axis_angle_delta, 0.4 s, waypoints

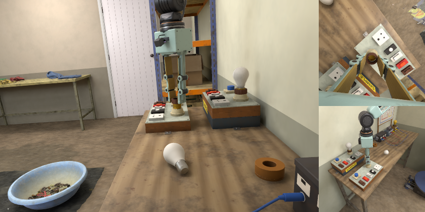R 632 774 114, -1 0 -100, -66 75 0, 42. Base. Camera 636 -70 294, -8 97 -25, 99 6 -9

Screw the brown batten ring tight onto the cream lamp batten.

position: -0.2 0.0 0.1; rotation: -0.01 -1.00 -0.03 0.3; gripper: 3.4
base: 0.0 0.0 0.0
